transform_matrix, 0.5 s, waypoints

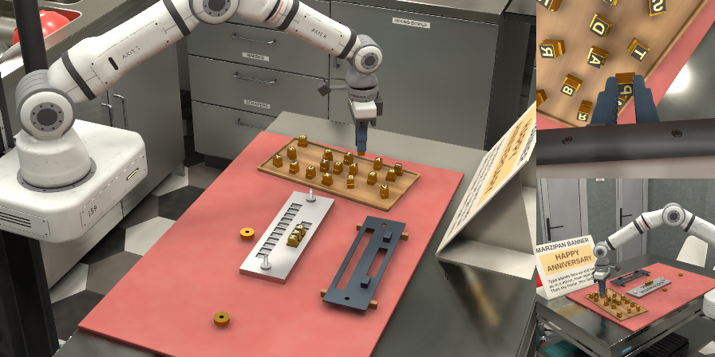R 588 435 950, 1 -1 -100, -48 88 -1, 15. Base. Camera 1153 -1273 1982, -36 77 -53, 91 41 -2
matrix: -0.878 -0.478 0.010 0.588 -0.478 0.878 -0.006 0.435 -0.006 -0.010 -1.000 0.950; gripper: 0.015
base: 0.000 0.000 0.000

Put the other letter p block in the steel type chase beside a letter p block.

matrix: -0.951 0.310 0.007 0.580 0.309 0.951 -0.005 0.315 -0.008 -0.002 -1.000 0.963; gripper: 0.011
